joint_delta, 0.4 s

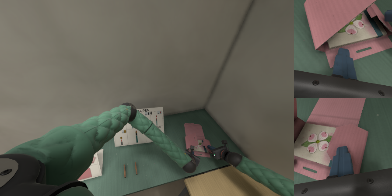R joints 37 58 -79 98 23 -14 -143, 717 -294 42, 60 47 -64, 61 -79 0, 0. L joints 62 9 -122 93 -3 -68 -68, 641 -175 16, 75 -23 -62, -29 -96 0, 0. Torso joints 920. Base. Camera 142 24 910, 73 26 -64, 33 -94 0

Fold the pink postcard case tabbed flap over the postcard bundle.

R356496672514380425612500 L498499499492513510496500 T498 B500500501
